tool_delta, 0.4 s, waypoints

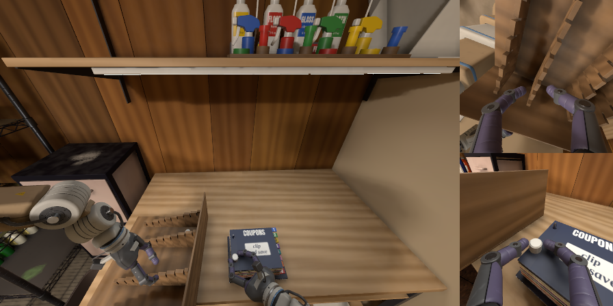R 22 590 255, -57 37 73, 79 1 62, 24, tips 0 -21 146, 0 19 146. L -225 538 204, 38 92 -4, -38 19 90, 34, tips 0 25 146, 0 -25 147. Base. Head -2 32. Camera 1502, 0 53 85, 100 0 0

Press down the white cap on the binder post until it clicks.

R512479492500499499503t500499500i500502500 L427581474472504443501t500500500i500500500 B500500500 E501500
